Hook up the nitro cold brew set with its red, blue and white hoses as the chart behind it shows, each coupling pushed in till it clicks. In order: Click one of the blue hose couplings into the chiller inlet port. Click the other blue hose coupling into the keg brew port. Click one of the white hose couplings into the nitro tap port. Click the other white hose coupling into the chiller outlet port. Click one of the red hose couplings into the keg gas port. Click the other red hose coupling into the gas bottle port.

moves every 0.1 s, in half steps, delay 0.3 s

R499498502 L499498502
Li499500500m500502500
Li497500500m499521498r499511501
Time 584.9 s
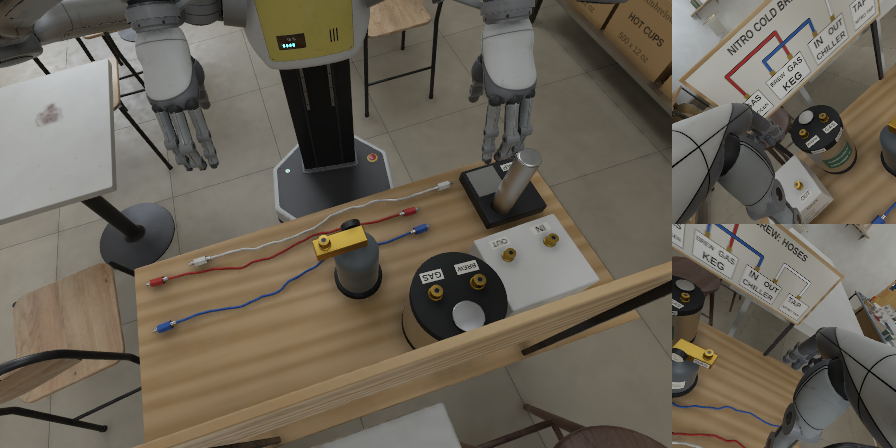C562 R446609350500600500514500401104t509490633i525612635m507613635r489613631e361586387 L554618354500600500486500599103t509510633i525388635m506387635r489387631e616605428

Li494500500m498547484r499545493
Li493500500m500557458r500563468
Lm501540455r501552444
Lm502516469r502522451
hold
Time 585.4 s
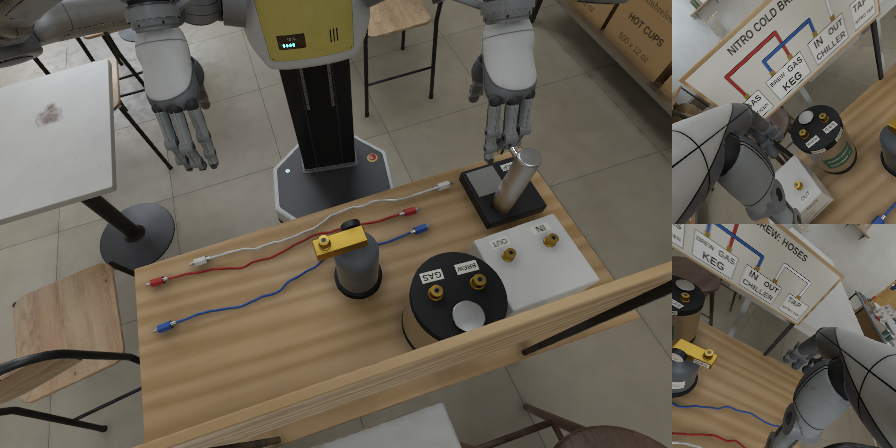C562 R446609350500600500514500401104t509490633i525612635m507613635r489613631e361586387 L554618354500600500486500599087t509510633i520388635m505426625r487420629e616605428

Lm500501493r500500492
Lm500500495r500500498
Ri499500500m500498500
Ri497500500m499479498r500489501
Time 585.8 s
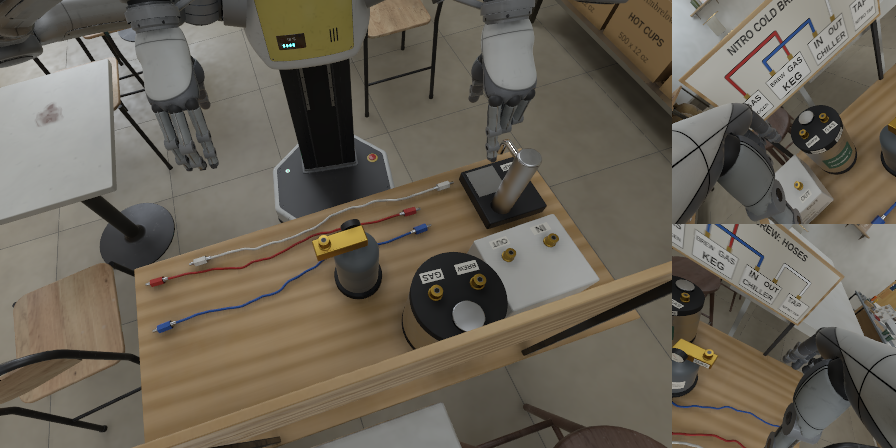C562 R446609350500600500514500401104t509490633i525612635m507613635r489613631e361586387 L554618354500600500486500599072t509510633i517389635m507453585r489457574e616605428

Ri494500500m498453484r499455493
Ri493500499m500443458r499437468
Rm501460455r500449443
Rm502484469r500478451
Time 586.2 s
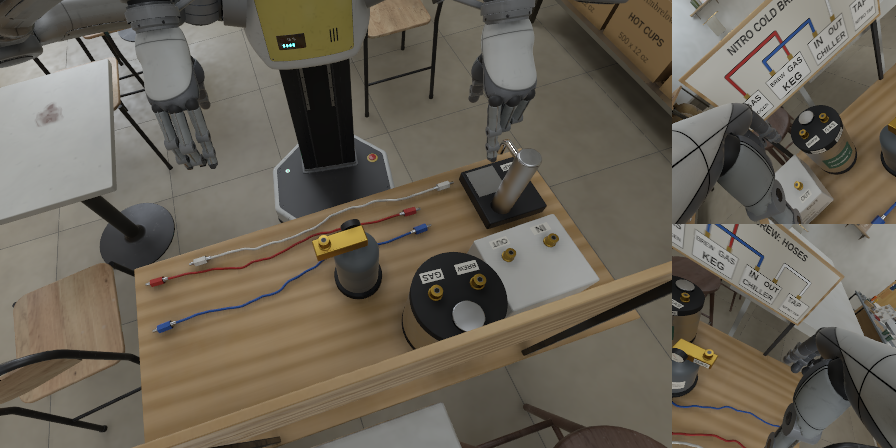C562 R446609350500600500514500401099t509490633i523612635m506598634r489605632e361586387 L554618354500600500486500599072t509510633i517389635m507453581r489457572e616605428

Rr501496478
Rm500499493r501500493
Rm500500495r501500497
hold
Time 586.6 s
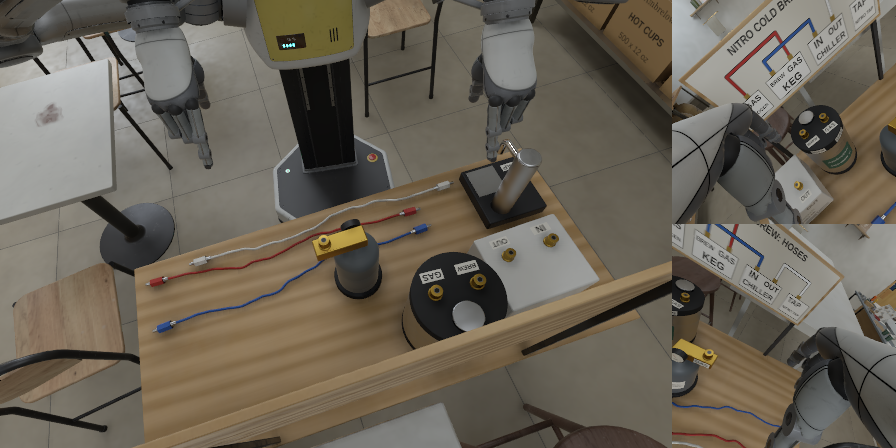C562 R446609350500600500514500401073t509490633i517612634m506547586r488543575e361586387 L554618354500600500486500599072t509510633i517389635m507453581r489457572e616605428

hold
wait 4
R500494504 L500494504
R500482504e501486498 L500482504e499486497
R499468502e501470498 L499466502e499470497
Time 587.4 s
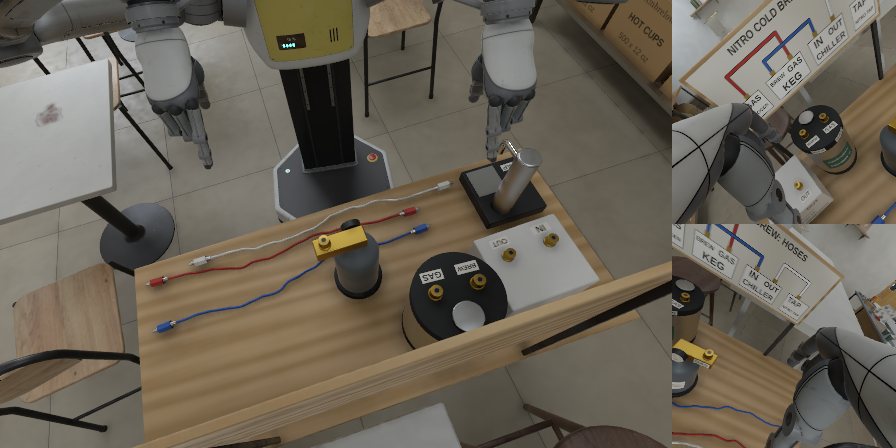C562 R446609350500600500514500401073t509490633i517612634m507547581r489543571e361586387 L554618354500600500486500599072t509510633i517389635m507453581r489457572e616605428

R499454502e502460497 L499452502e498460496
R498448503e504458498 L498448503e497458493
R500448504e504456498 L498448503e496458495
R501454503e504460498 L499454502e498460496
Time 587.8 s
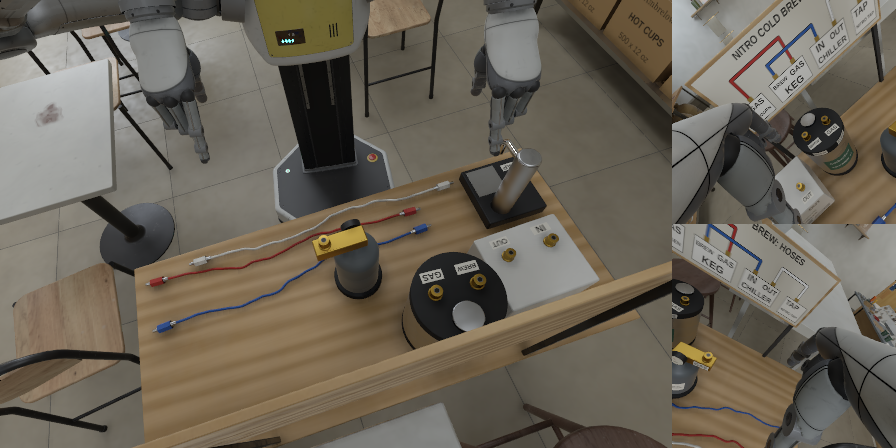C562 R446605350500600500514500401073t509490633i517612634m507547581r489543571e361582387 L554614354500600500486500599072t509510633i517389635m507453581r489457572e616602428

R499460502e502464497 L501460503e499464497
R499462502e499464497 L501462503e499464497
R499458502e501460498 L499458502e499460497
R498458503e501460498 L498458503e498462496
